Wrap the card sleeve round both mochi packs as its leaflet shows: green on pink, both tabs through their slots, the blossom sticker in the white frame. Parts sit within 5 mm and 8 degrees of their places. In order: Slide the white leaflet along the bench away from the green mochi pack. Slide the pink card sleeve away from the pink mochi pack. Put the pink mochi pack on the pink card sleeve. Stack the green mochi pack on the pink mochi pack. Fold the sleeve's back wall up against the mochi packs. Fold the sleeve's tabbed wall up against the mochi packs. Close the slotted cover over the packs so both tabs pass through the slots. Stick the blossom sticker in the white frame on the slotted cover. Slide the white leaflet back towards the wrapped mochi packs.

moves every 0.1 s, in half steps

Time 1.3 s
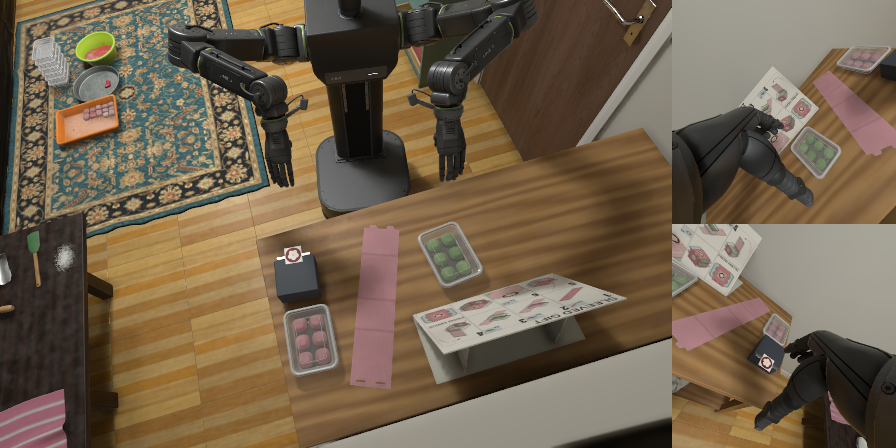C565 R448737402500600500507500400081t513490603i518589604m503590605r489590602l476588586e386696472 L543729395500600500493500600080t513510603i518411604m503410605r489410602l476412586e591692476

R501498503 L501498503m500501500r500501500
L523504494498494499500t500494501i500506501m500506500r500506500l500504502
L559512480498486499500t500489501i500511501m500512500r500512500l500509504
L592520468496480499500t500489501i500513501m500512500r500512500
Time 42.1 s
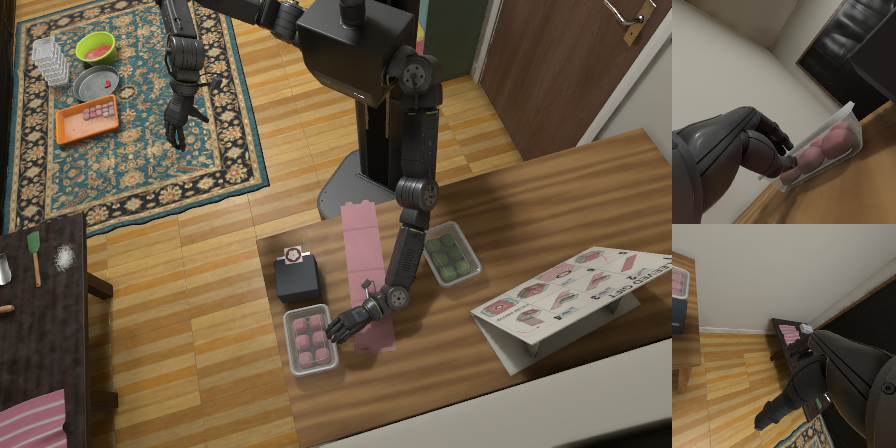C565 R389718418500600500445500416081t513490603i518589604m503590605r489590602l476588586e382676512 L468801307429556456548583529007t512472604i517453604m503451605r489454602l477456592e532767395

L499498509500474500500e510554550
L499496509500472500500e503548550
L497498508500470500500
L496498507502470501500
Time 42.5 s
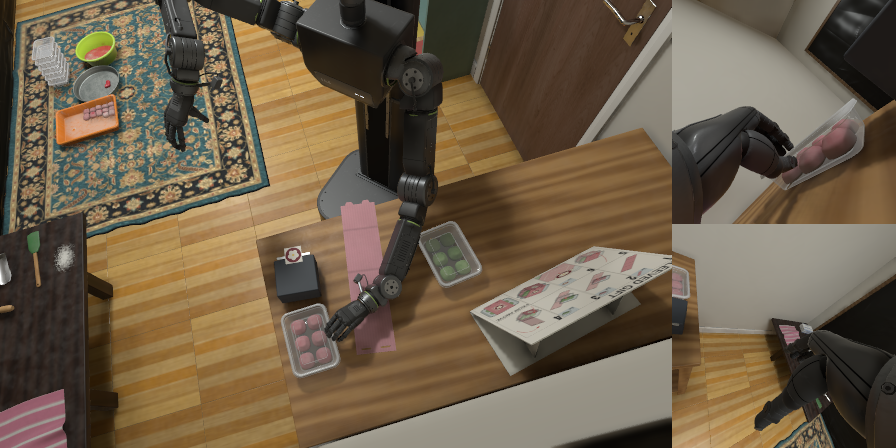C565 R389718419500600500445500416081t513490603i518589604m503590605r489590602l476588586e382676512 L468801308438556445543583536007t512472604i517453604m503452605r489454602l477456592e534776404

L496498507502472501500
L496498507500474500500t502485495i500505499r501503499
L498498506500482500500
hold
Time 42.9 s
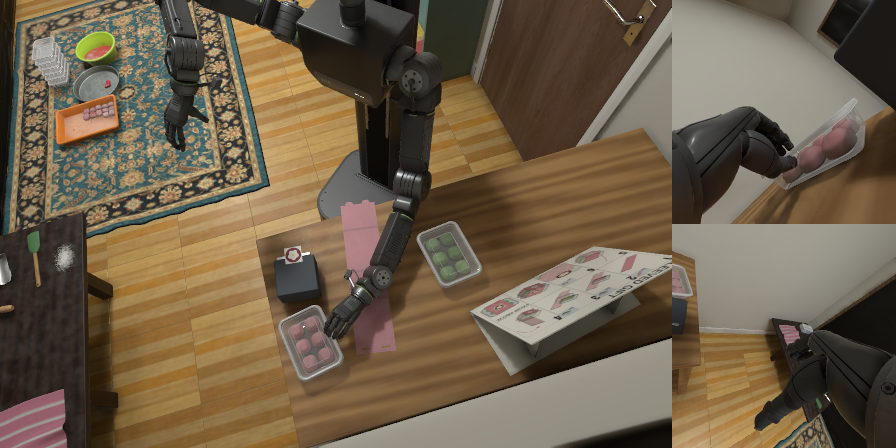C565 R389718419500600500445500416081t513490603i518589604m503590605r489590602l476588586e382676512 L467801308447556436536583542007t512472604i518453605m503452605r489454602l477456592e531781410

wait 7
Lt501492498i500502499m500503499r500501499
Lt499500500i500501500m500501500r500500501
Lt500501500i500499500m500499500r500499500l500499500
Lt500501500i500498500m500498500r500498500l500498500
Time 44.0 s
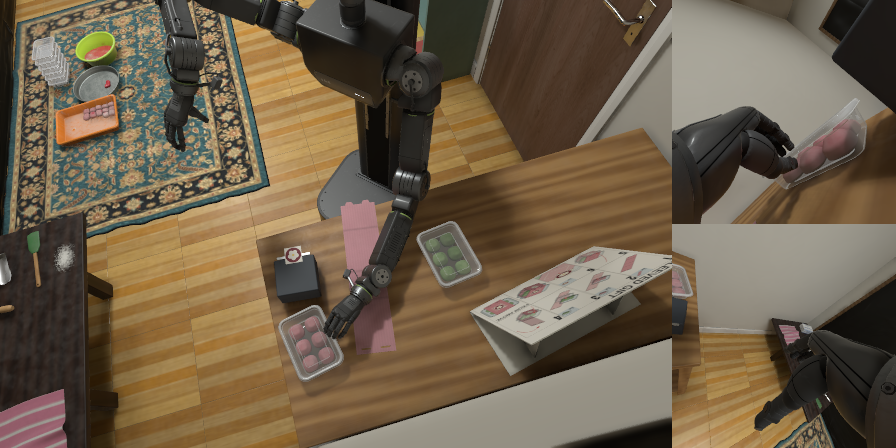C565 R389718419500600500445500416081t513490603i518589604m503590605r489590602l476588586e382676512 L467801308447556436536583543009t512474605i518453605m503452605r489454603l477456592e531781411

L502498501t501501500i500497500m500497500r500497499l500497500
Lt500502500i500496500m500496500r500496500l500496500
Lt501508499i500490500m500491500r500490500l500490500
Lt501510499i500488500m500489500l500485500
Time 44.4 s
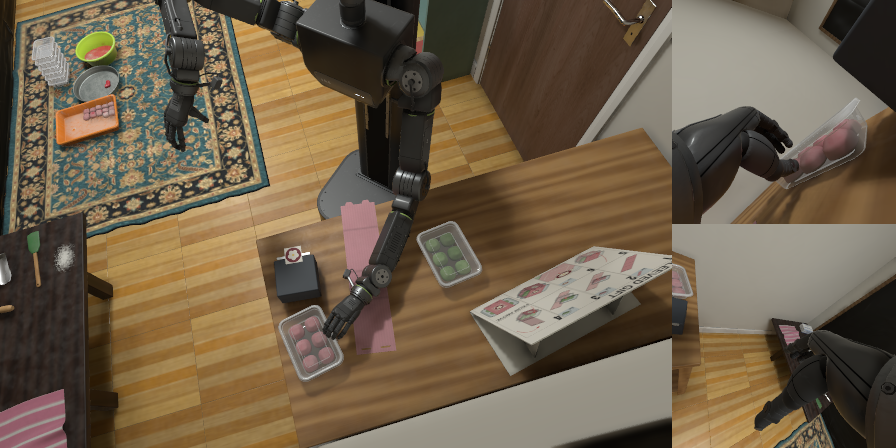C565 R389718419500600500445500416081t513490603i518589604m503590605r489590602l476588586e382676512 L467801308447556436536583543020t512479604i518446605m503445605r489447602l477448592e531781411

Lt501506500r500491500
Lr500493500l500492500
Ll500496500
hold
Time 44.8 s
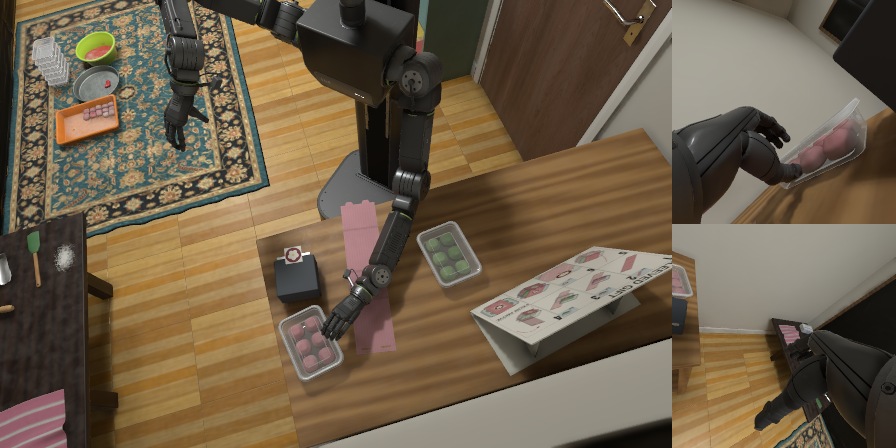C565 R389718419500600500445500416081t513490603i518589604m503590605r489590602l476588586e382676512 L467801308447556436536583543032t513483605i518438605m503438605r489438602l477437592e531781411

hold
hold
R525522471498504499500t500502501i500498501m500497500r500497500l500498501 L517494514500508500500
R546546439498506496500t500505501i500495501m500495500r500495500l500497502 L533484527500516500500t500502500i500498500m501498500r500498500l500497500
R563564414496508495500t500504501m500495500r500495500 L538456533501516498500t500508500i500492500m501492500r500492500l500493500
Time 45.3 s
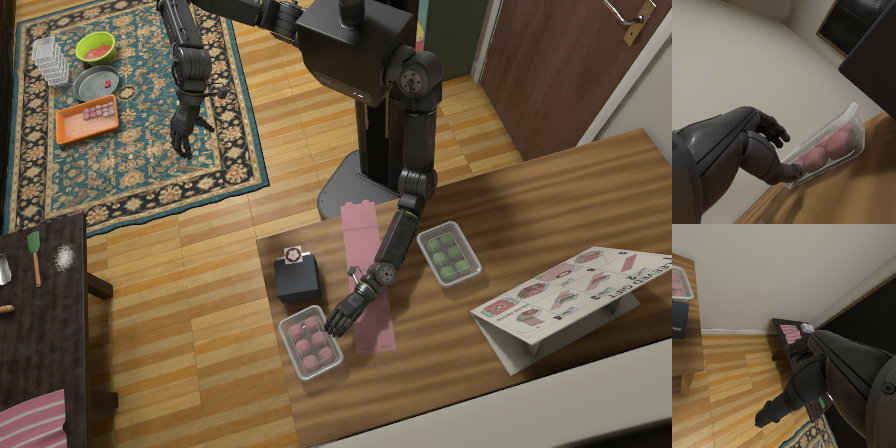C565 R393723412502600500443500418080t513493604i518585605m503586605r490586602l476586587e383675507 L470799311444556439538583541034t513484605i518437605m503437605r489437602l477435592e536781411

R566568409494508494500t500505500i500495500m500495500r500495500e524492393 L528432526505512496500t500513500i500487500m500487500r500487500l500490500
R565570411493508496500t500502500i500499500m500499500r500496500l500496502e531498390 L504424519516510491500t500517500i500483500m500483500r500485500l500488498
R563570414493508496500t500512502i500495501m500497500e533506390 L485434512524508485500r500488500l500491498
R560568415493508496500t500502500i500498500l500499501e535516391 L479450505531506480500l500493498
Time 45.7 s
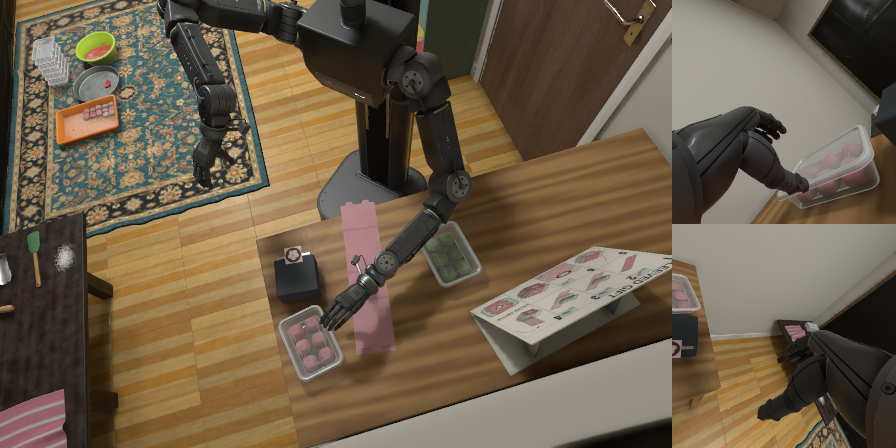C565 R405735395504600497439500421069t513500605i518581606m503583605r490582602l476582589e388674487 L470787314445565448546576546068t513500605i518420605m503420605r489421602l477422590e556771402

R559564417493508496500t500510501i500495501m500497500l500499500e537524395 L487464498533504476500
R553558425493508496500t501518500i500491501m500495500e538526408 L493472496533504476500l500498499
R549552434493506496500t500497499i500501499m500499500e537530416 L495474497532504478500l500498499
R546550439493506496500i500504499e537532424 L497472498529504479500
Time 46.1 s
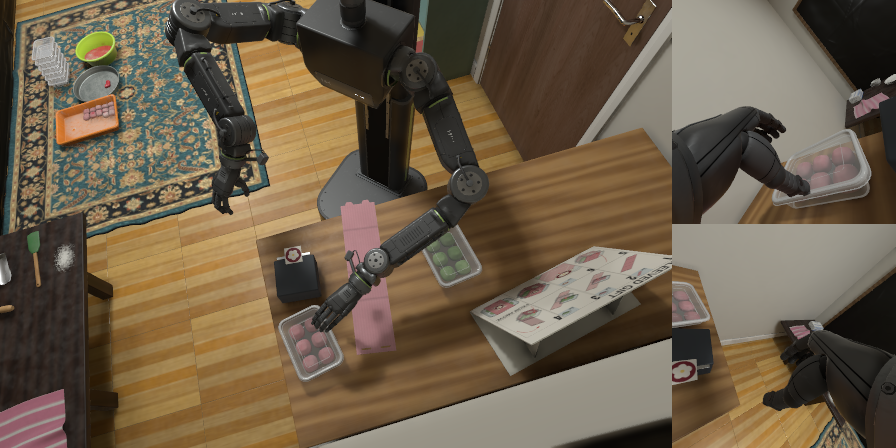C565 R414746381507600494435500424057t513508605i518576606m503579605r490582602l477579590e394678470 L467783314453580464556559558070t513502605i518419605m503419605r489419602l477420590e560742385

R546552435493506496500i500506499m500502500 L496468495530502477500
R549558427493508496500e540562419 L496466492530502474500
R555562419494508494500e537590416 L493460486531502472500
R560566415494508494500t500499500e546598418 L490456486533504472500
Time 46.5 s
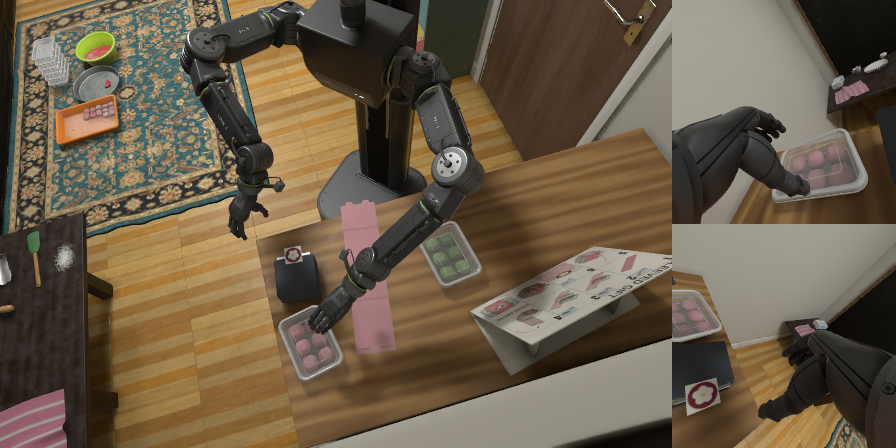C565 R424756367510599491432500427069t513499604i518581605m503581605r490582602l477579590e401688456 L466778313464591481564539566070t513502605i518419605m503419605r489419602l477420590e549713377

R561568413493508496500 L481454489536506471500e410418502
R561568416493508496500 L478456493536506469500e424460502
R548550436493506496500e563572446 L480460494536504469500e431492499
R527528467e533548472 L480462494535502470500e431514499
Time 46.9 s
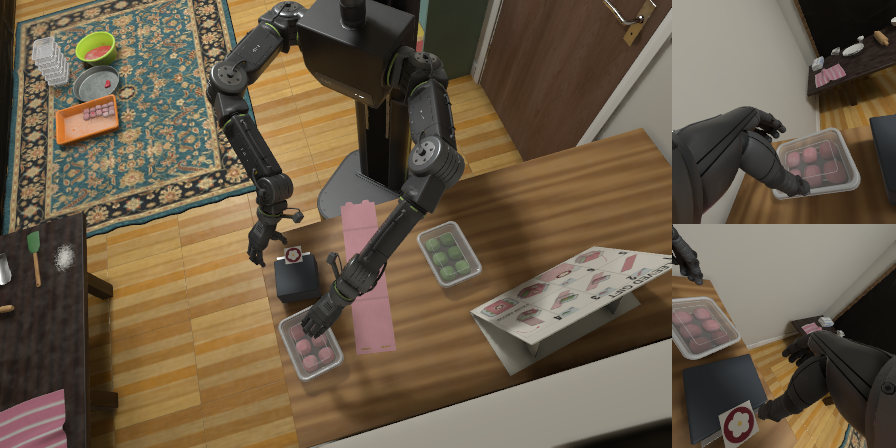C565 R434767353513599489429501430070t513498604i518581605m503581605r490582602l477579590e413703443 L463771312481598503571512570070t513502605i518419605m503419605r489419602l477420590e536702378

L483472500526502479500e443520498
R499500502497502501500 L488482504513500487500e462516499
R499498504
hold
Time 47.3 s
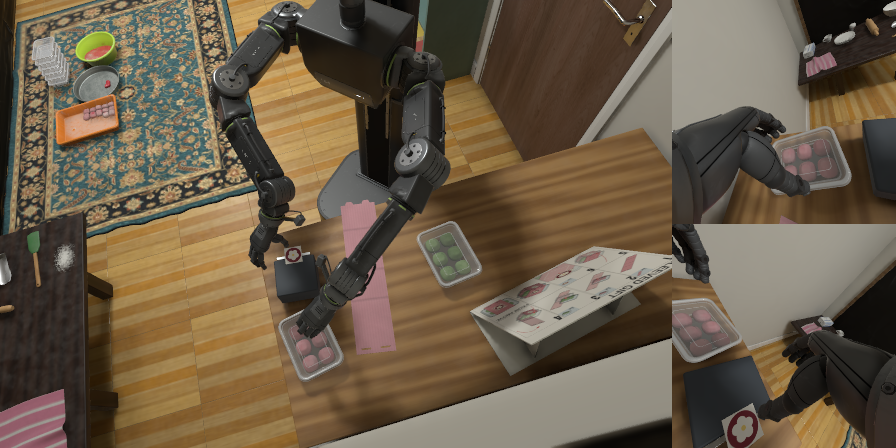C565 R434768353512598488428500430070t513498604i518581605m503581605r490582602l477579590e414705442 L461768312488599512571500570070t513502605i518419605m503419605r489419602l477420590e529704378

hold
hold
hold
R497498505 L498498506
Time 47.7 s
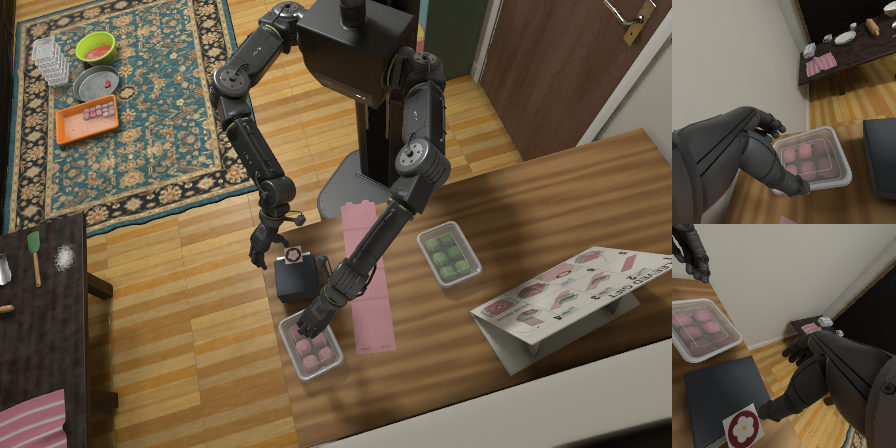C565 R434768353512598488428500430070t513498604i518581605m503581605r490582602l477579590e414705442 L461768312488599512571500570070t513502605i518419605m503419605r489419602l477420590e529704378

R497496505 L497498508
R497496505
L498498506
R499498504
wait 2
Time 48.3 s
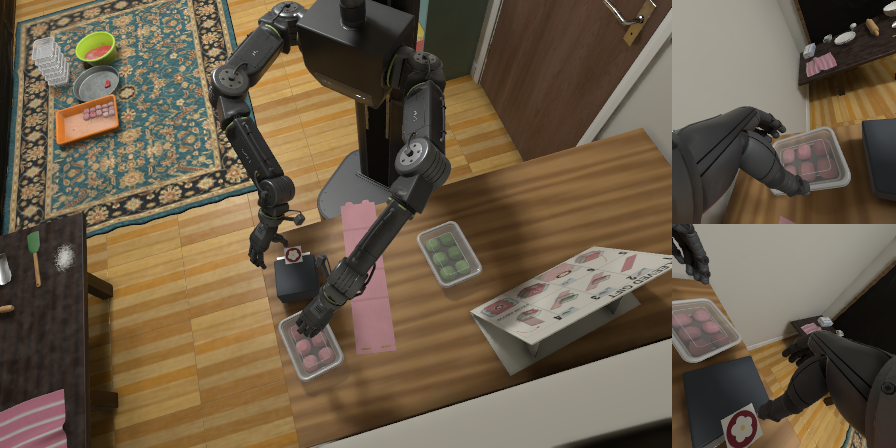C565 R433768353512598488428500430070t513498604i518581605m503581605r490582602l477579590e414705442 L461768312488599512571500570070t513502605i518419605m503419605r489419602l477420590e529703378

B502498502
B507492509
B514483519
B521475528
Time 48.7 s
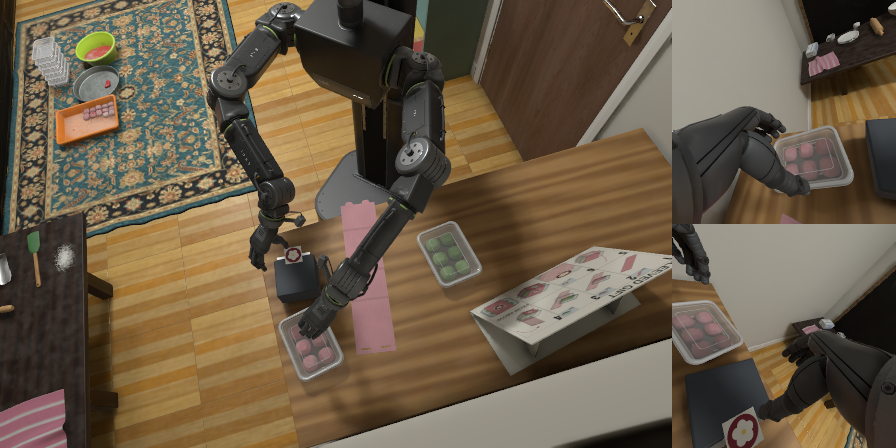C565 R434767351512599488430500428070t513498604i518581605m503581605r490582602l477579590e411705439 L462768311487598512569500572070t513502605i518419605m503419605r489419602l477420590e528704378

B528468536
B534462543
B539457549
B542453553
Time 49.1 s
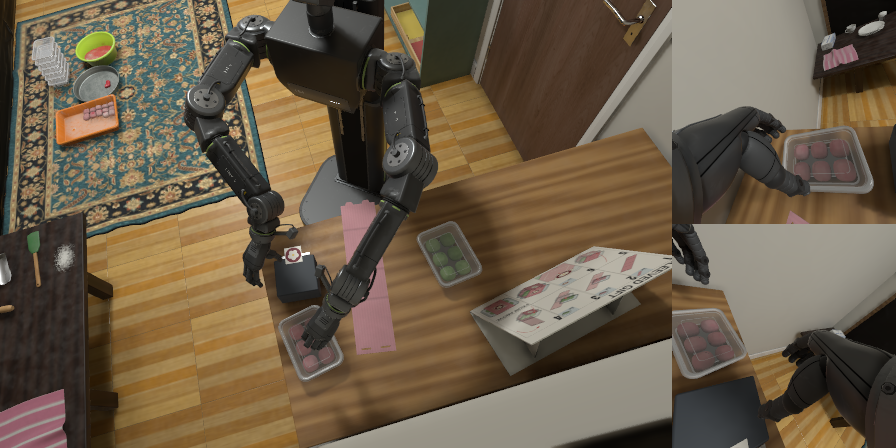C565 R431768339514598490440500420070t513498604i518581605m503581605r490582602l477579590e398705425 L464768303486599510560500580070t513502605i518419605m503419605r489419602l477420590e521704378

B544452555
B544452555
B542453553
B539456550
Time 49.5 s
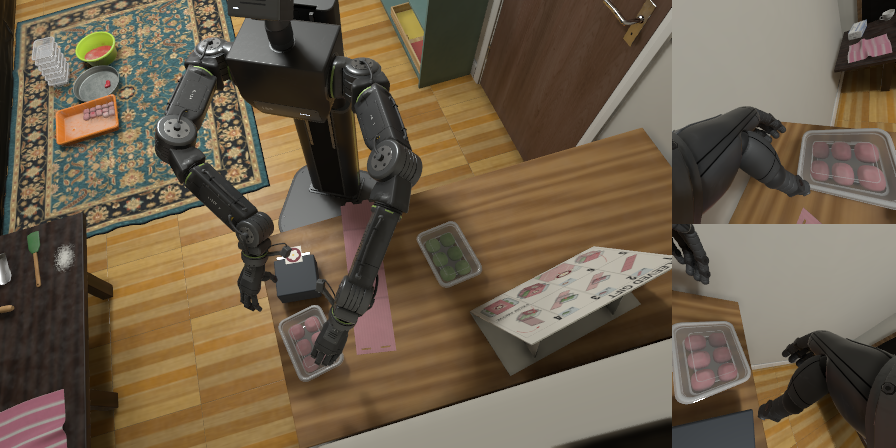C565 R430768324516598492454500411070t513498604i518581605m503581605r490582602l477579590e383705403 L469768294485599508546500589070t513502605i518419605m503419605r489419602l477420590e513704378

L501496506 B536460545
B531466539
B524473531
B516481522
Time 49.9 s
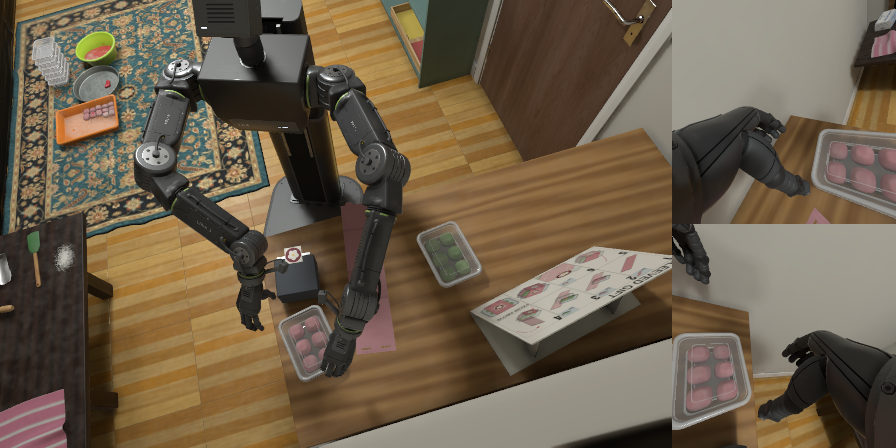C565 R431768313517598494465500406070t513498604i518581605m503581605r490582602l477579590e375705386 L473768288484599506535500594070t513502605i518419605m503419605r489419602l477420590e507703377

B509489512
hold
hold
hold
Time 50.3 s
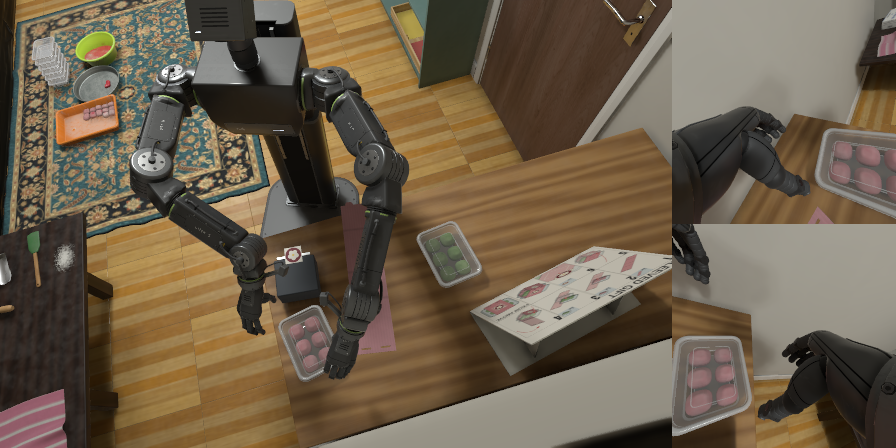C565 R432768312516598494467500406070t513498604i518581605m503581605r490582602l477579590e374705383 L474768288484599505533500595070t513502605i518419605m503419605r489419602l477420590e507703377

hold
hold
hold
hold
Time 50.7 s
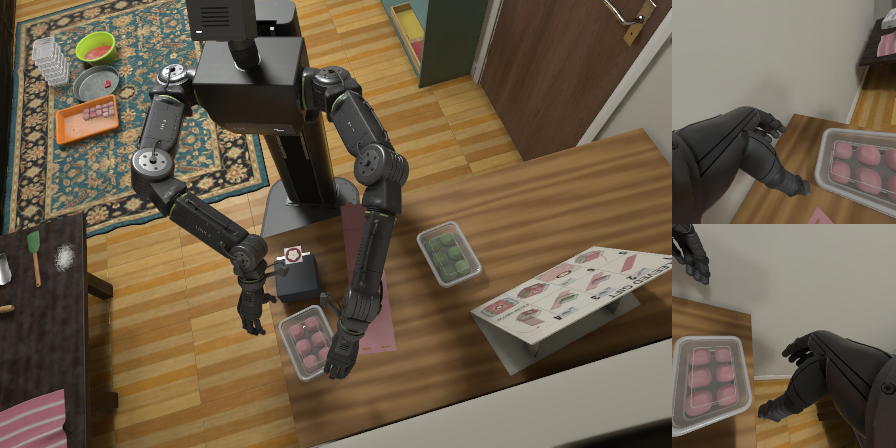C565 R431768312516598494467500406070t513498604i518581605m503581605r490582602l477579590e374705383 L474768287484599506533500595070t513502605i518419605m503419605r489419602l477420590e506703377

hold
hold
hold
hold
R498502503 L498500503
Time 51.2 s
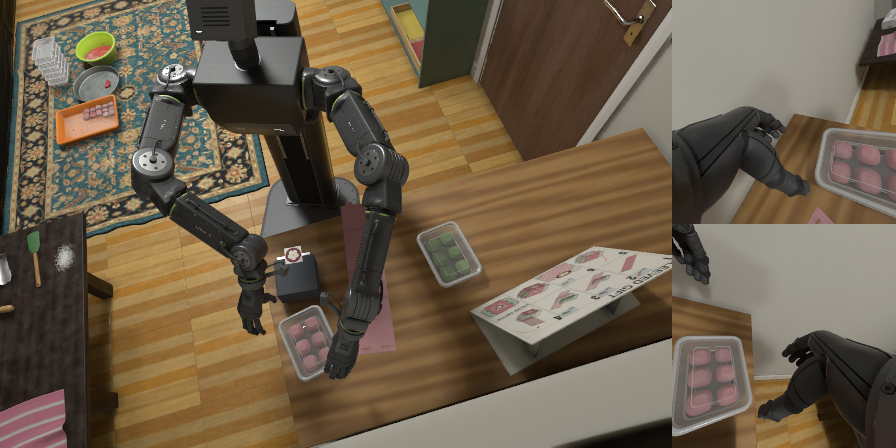C565 R432768312516598494467500406070t513498604i518581605m503581605r490582602l477579590e374705383 L474768288484599505533500595070t513502605i518419605m503419605r489419602l477420590e506703377

R498512503e503518499 L498512503e495520497
R498528503e503534499 L499528504e495536497
R498546503e503552499 L498546503e495554497
R499560502e504562498 L498558503e495564497
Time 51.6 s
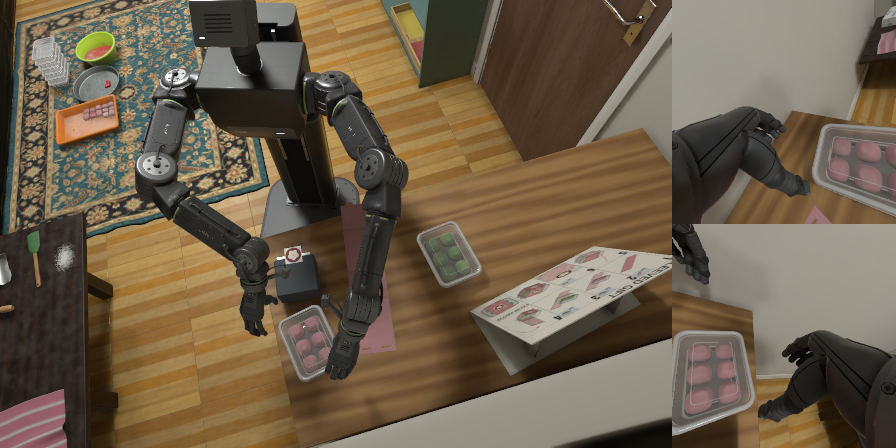C565 R432774312516598494467500406070t513498604i518581605m503581605r490582602l477579590e374709383 L474774288484599505533500595070t513502605i518419605m503419605r489419602l477420590e506708377

R499562502e504564498 L498560503e495566497
R498556503e503560499 L498554503e497562498
R498550503e503556499 L499550504e497560498
R498550503e503556499 L499550504e495558497
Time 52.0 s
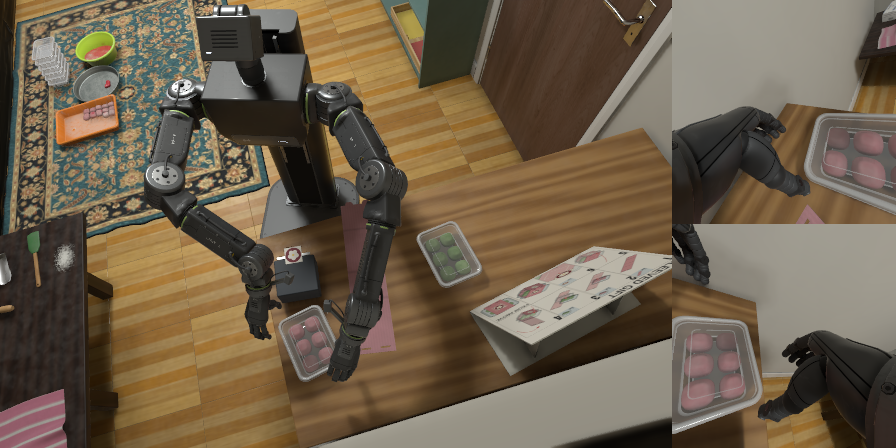C565 R432785312516598494467500406070t513498604i518581605m503581605r490582602l477579590e374720383 L474785288484599505533500595070t513502605i518419605m503419605r489419602l477420590e506718377

R498546503e503554499 L498544503e495554497
R498532503e502544501 L498532503e494546498
hold
hold
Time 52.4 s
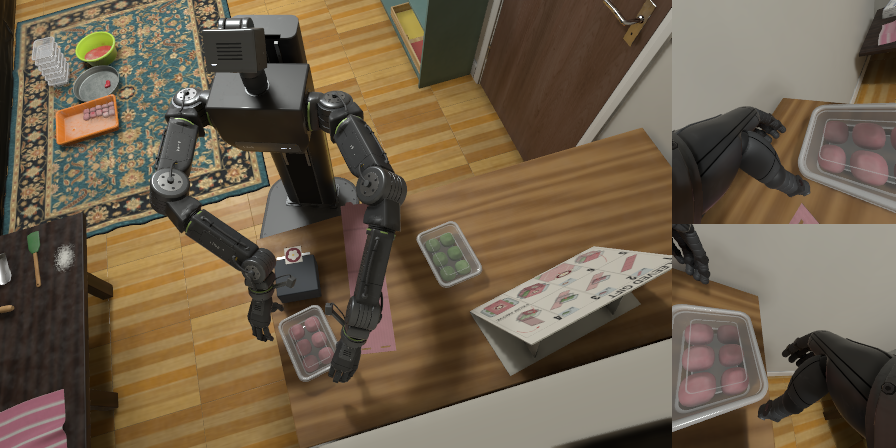C565 R431790312516598494467500406070t513498604i518581605m503581605r490582602l477579590e374727383 L474790288484599505533500595070t513502605i518419605m503419605r489419602l477420590e506726377

hold
hold
R499502502
hold
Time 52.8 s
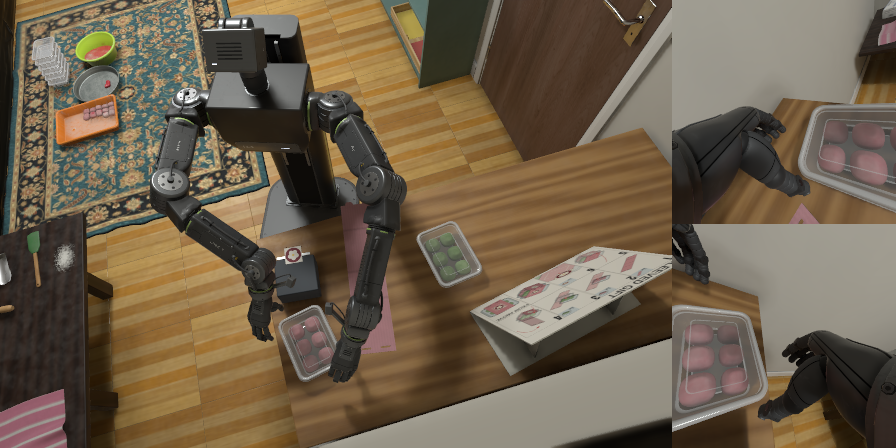C565 R432790312516598494467500406070t513498604i518581605m503581605r490582602l477579590e374727383 L474790288484599505533500595070t513502605i518419605m503419605r489419602l477420590e506726377

R501506503 L498504503
R502522504e503530495 L497522505
R504540505e502548494 L496540507e503538495
R504554505e502560494 L494552508500502500500e507548497
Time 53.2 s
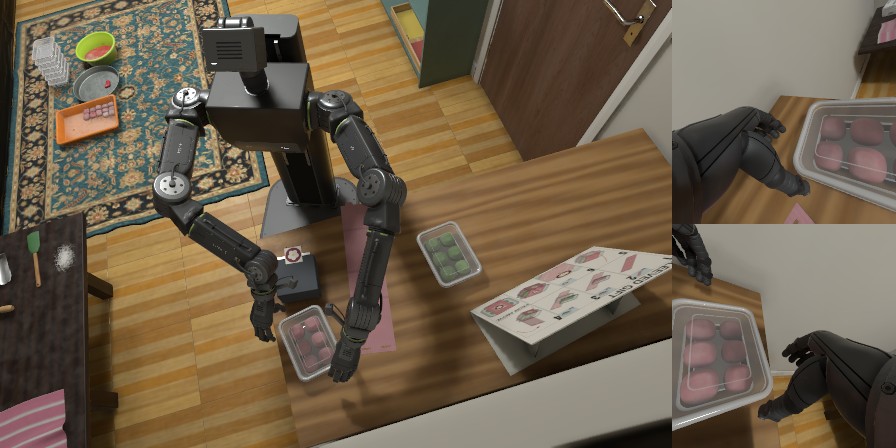C565 R432795312516598494467500406070t513498604i518581605m503581605r490582602l477579590e374731383 L474795288484599506533500594070t513502605i518419605m503419605r489419602l477420590e506728376

R504556505e505560496 L496552509e507548497
R505548503e508552498 L494544508e501540498
R505534503e510540499 L494532508
R502518504 L496518507
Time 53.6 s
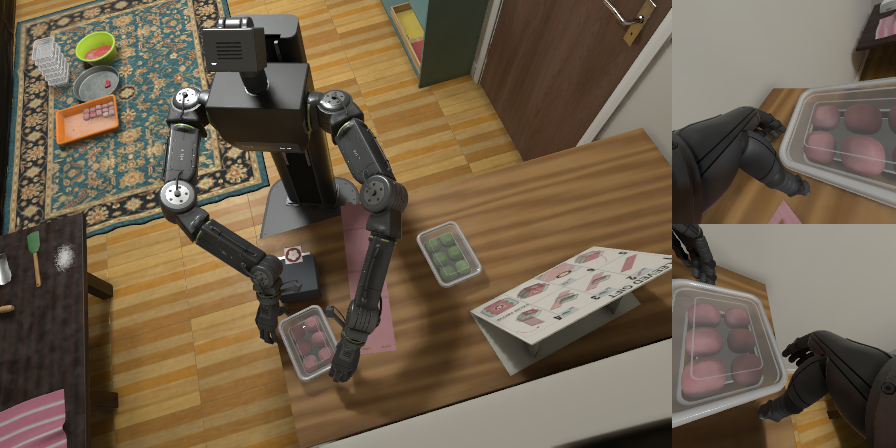C565 R434803312516599495467500406070t513498604i518581605m503581605r490582602l477579590e375740382 L473803289484599506534500594070t513502605i518419605m503419605r489419602l477420590e508734376

hold
hold
Rt500505500i500497500m500496500r500496500l500495501 Lt500497500i500505500m500504500r500503500l500504502
Rt500511500i500491500m500490500r500491500l500489501 Lt500491500i500510500m500509500r500509500l500509502
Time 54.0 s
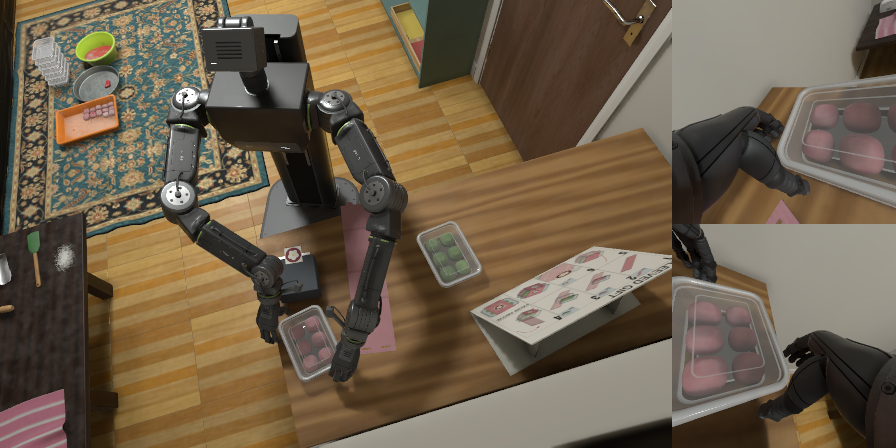C565 R434804312516598494467500406066t513500604i518579605m503579605r490580602l477575592e375741382 L473804289484599506533500594066t513500605i518422605m503421605r489421602l477422590e508735376

Rt500513500i500488500m500488500r500488500l500489501 Lt500489500i500512500m500512500r500511500l500512502
Rt500512500i500489500m500488500r500488500l500497500 Lt500489500i500512500m500512500r500511500l499506501
Rt500505500i500496500m500495500r500495500l500498499 Lt500491500i500505500m500505500r500505500l499504500
Rt500504500i500495500m500495500r500495500 Lt500501500i500499500m500505500r500505500l500503500
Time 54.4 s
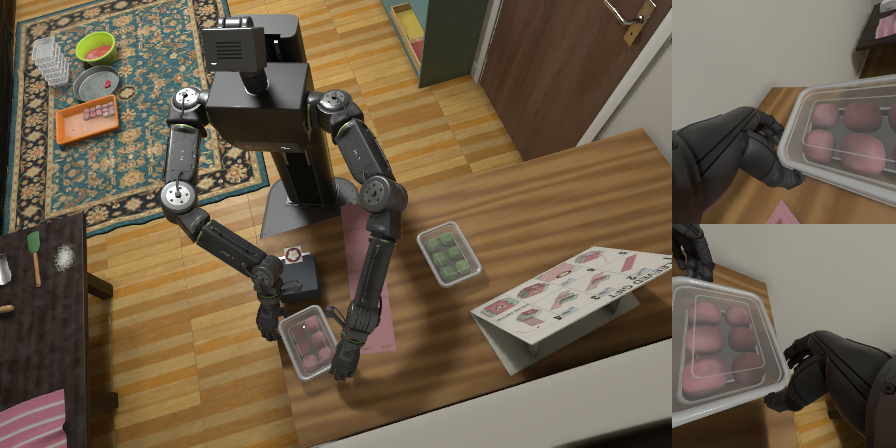C565 R434804312516598494467500406043t513512604i518568605m503567605r490568602l477568592e375741382 L473804289484599506533500594045t512490605i518432605m504433605r489432602l477432592e508735376

Rt500501500i500499500m500499500r500495500l500495500 Lt500498500i500502500m500500499r500505500l500505500
Rt500506500i500496500m500498500 Lt501493499i500506499m500501499
Rt501512498i500494499m500498499 Lt501486498i500509499m500502499
Rt501514498i500493499
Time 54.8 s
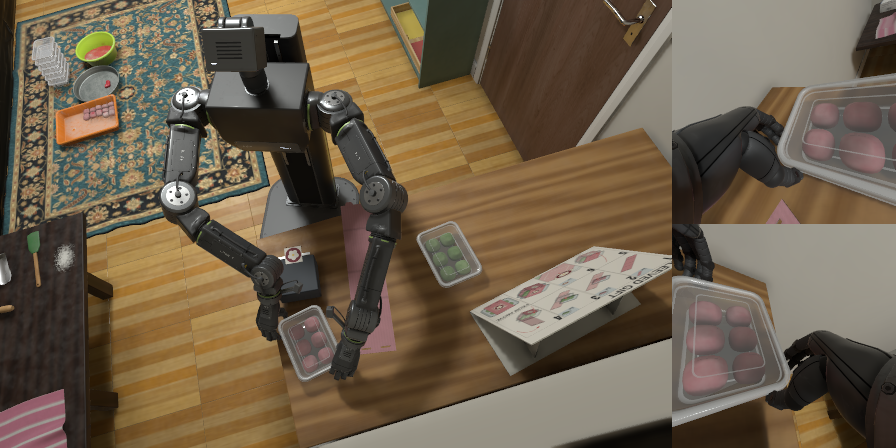C565 R433804312516598494467500406037t512515604i517566605m504564605r490563602l477564592e375741382 L473804289484599506533500594039t512486604i518434605m504435604r489437602l477435592e508735376

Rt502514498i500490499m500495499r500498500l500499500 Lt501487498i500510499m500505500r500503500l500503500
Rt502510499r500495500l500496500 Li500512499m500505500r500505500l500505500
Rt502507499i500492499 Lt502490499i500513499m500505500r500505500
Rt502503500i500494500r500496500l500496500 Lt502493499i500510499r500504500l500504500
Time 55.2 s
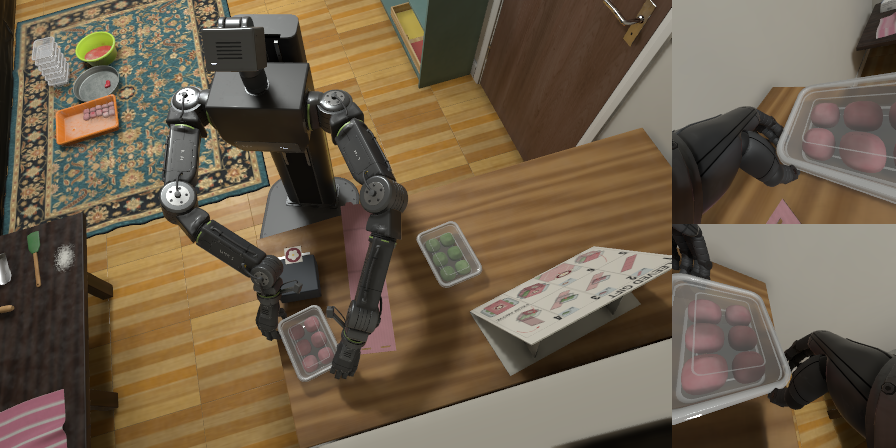C565 R433804312516598494467500406031t511518604i517564605m504560604r490558602l477560592e375741382 L473804289484599506533500594030t511482604i517437605m504440604r489441602l477440592e508735376

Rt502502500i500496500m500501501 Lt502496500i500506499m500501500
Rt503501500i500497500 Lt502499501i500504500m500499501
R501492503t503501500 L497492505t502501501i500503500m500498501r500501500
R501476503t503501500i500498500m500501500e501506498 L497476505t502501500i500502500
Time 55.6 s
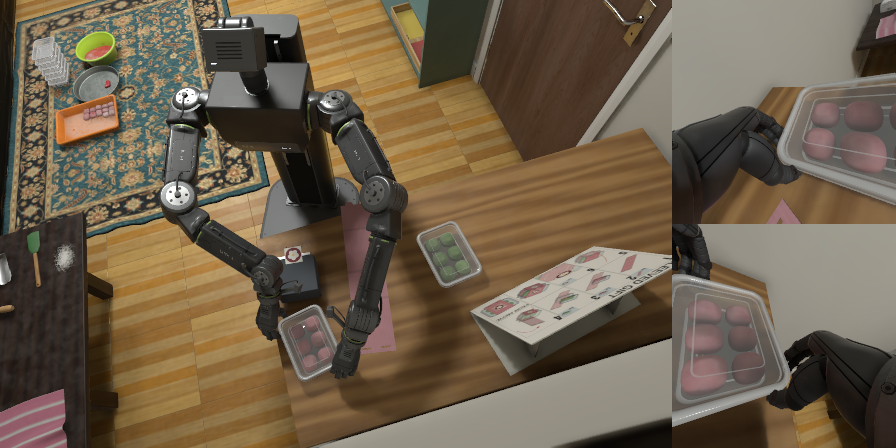C565 R433803312516598494467500406035t511515604i517564605m503561605r490557602l477559592e375741382 L473803289484599506533500594033t511484605i517437605m504440605r489443602l477442592e508735376

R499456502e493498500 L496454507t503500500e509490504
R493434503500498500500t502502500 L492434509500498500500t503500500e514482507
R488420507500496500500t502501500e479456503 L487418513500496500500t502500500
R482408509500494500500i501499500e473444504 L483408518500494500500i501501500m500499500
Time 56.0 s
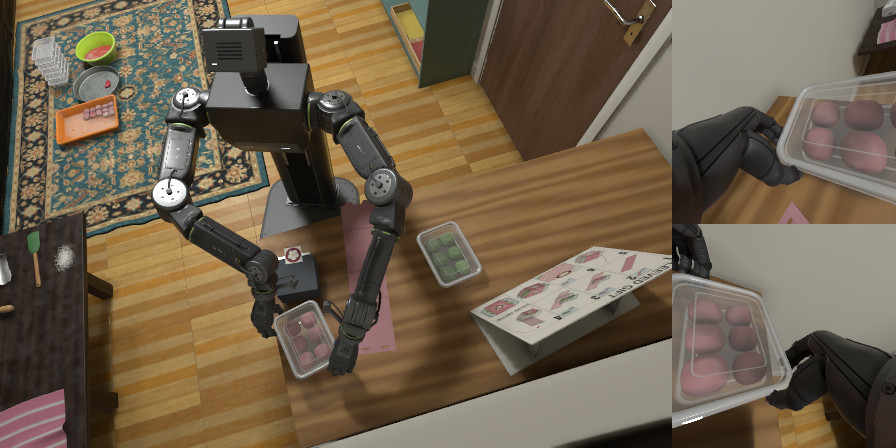C565 R432792313516598494468500405035t512515604i517563606m503562605r490557602l477559592e372737382 L472792290484598505532500595034t513486605i517438605m504439605r489444602l477442592e511731378

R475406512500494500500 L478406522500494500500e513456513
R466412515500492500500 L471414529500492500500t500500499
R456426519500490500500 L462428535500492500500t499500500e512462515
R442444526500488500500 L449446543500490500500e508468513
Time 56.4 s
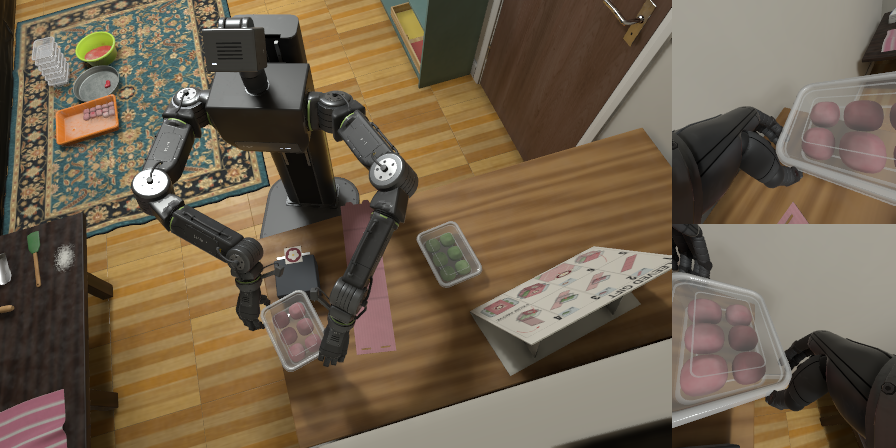C565 R426778315516598495473500404036t512514604i518563606m503562605r490557602l477559592e364728384 L467778295483599504527500596036t512486604i518437605m504438605r489444602l477442592e513721381

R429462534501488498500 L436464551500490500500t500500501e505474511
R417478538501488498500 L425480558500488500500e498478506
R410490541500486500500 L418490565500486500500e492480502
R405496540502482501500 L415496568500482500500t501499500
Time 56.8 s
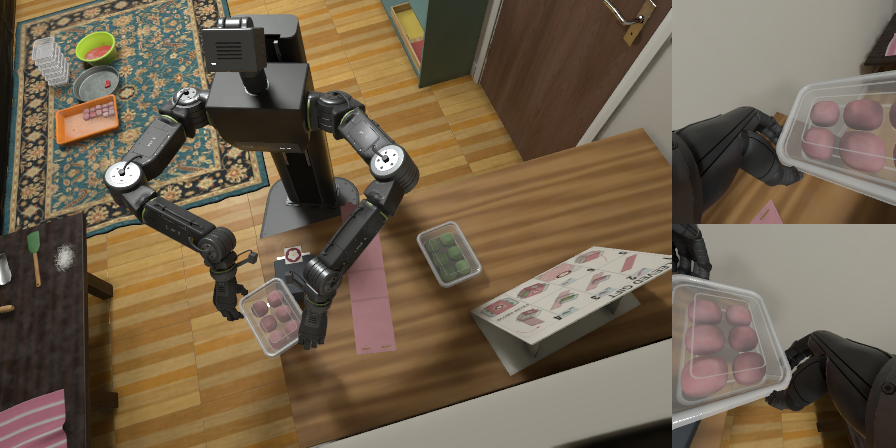C565 R411774321517598496481499402036t512514604i518563606m503562605r490557602l477559592e347725389 L454774305483599503519500598036t512487605i518437605m504438605r489444602l477442592e514716383

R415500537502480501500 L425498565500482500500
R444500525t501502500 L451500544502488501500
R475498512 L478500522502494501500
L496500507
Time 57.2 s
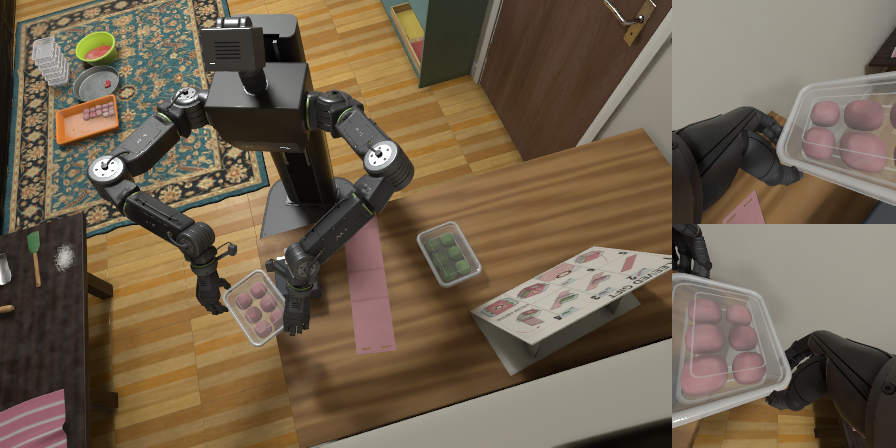C565 R402775325517598498488500401036t512514604i518563606m503562605r490557602l477559592e335726394 L446774311483599502511500599036t512486605i518437605m504438605r489444602l477442592e511712383

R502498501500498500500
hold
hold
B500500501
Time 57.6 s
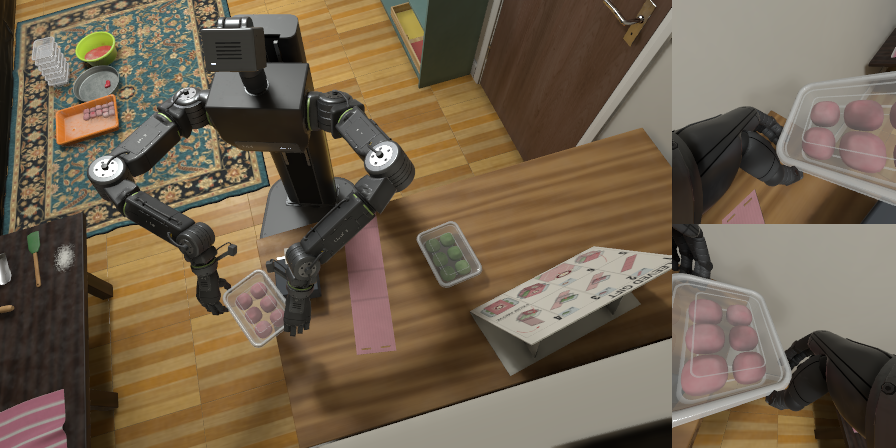C565 R402775325518598498489500401036t512514604i518563606m503562605r490557602l477559592e335726394 L446775311483598502511500599036t512486605i518437605m504438605r489444602l477442592e511712383

B498500508
B496500519
B494500531
B492500541
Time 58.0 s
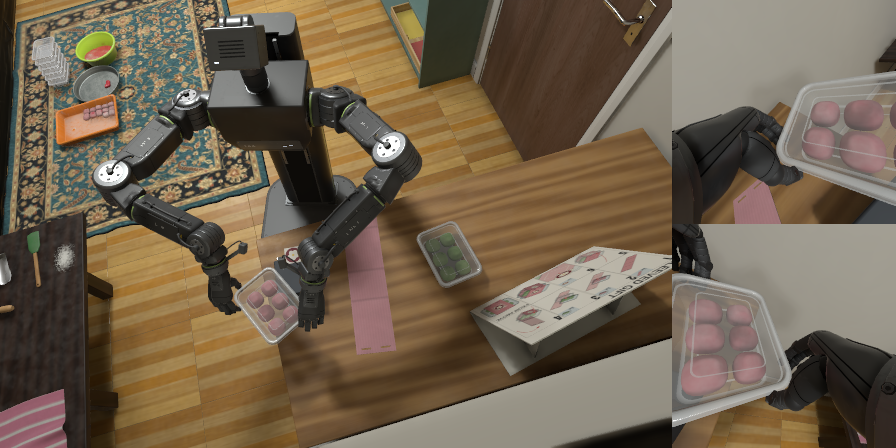C565 R412775325518598499496500400036t512514604i518563606m503562605r490557602l477559592e339726391 L457775315483599501504500600036t512486605i518437605m504438605r489444602l477442592e516712389

B489500551
B487500560
B486500567
B486500572
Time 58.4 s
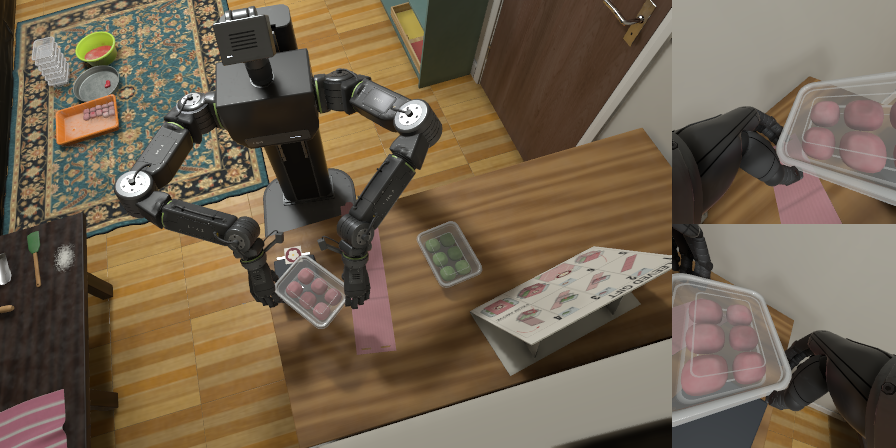C565 R440775331517598502514500401036t512514604i518563606m503562605r490557602l477559592e355726382 L486774329483598498486500599036t512486605i518437605m504438605r489444602l477442592e530712411

R501498503 B485499576
B484499578
B484499578
B485500575
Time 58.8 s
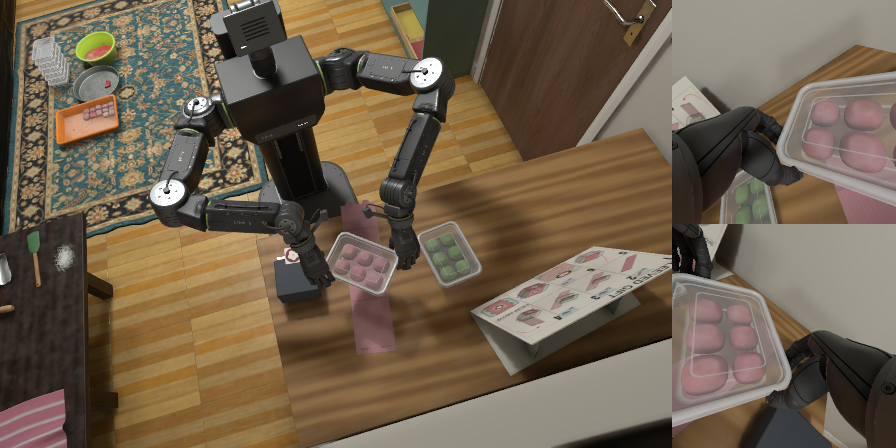C565 R473775345516598506537500407036t512514604i518563606m503562605r490557602l477559592e378726374 L518775353484598494463500593036t512486605i518437605m504438605r489444602l477442592e541712443

B485500571
B486500565
B488500558
B490500549
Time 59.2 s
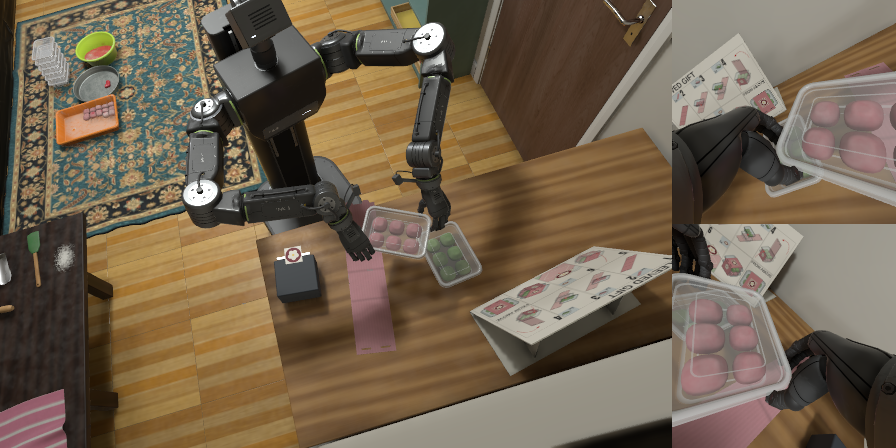C565 R496775361515598509554500416036t512514604i518563606m503562605r490557602l477559592e399726372 L539774378485598491446500584036t512486605i518437605m504438605r489444602l477442592e544712472

B492500539
B495500527
B497500516
hold
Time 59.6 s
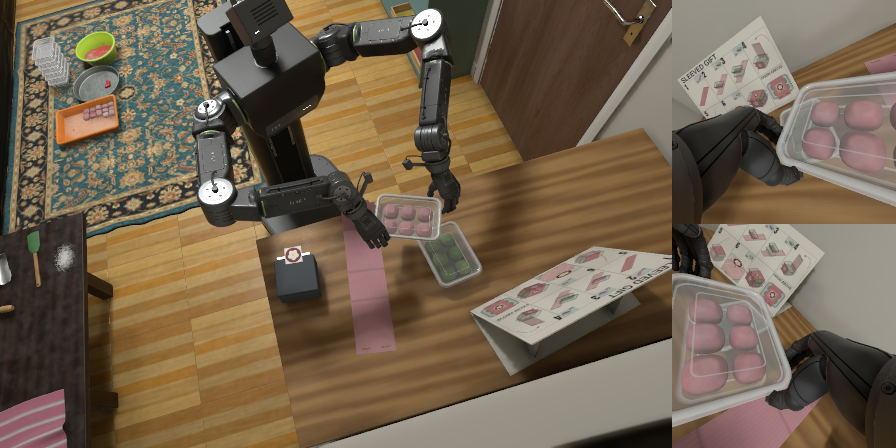C565 R505775368514598510560500420036t512514604i518563606m503562605r490557602l477559592e408726372 L546775389486598490440500580036t512486605i518437605m504438605r489444602l477442592e544712485

hold
hold
hold
hold
R470520492500494500500 L464520500500494500500e498510484
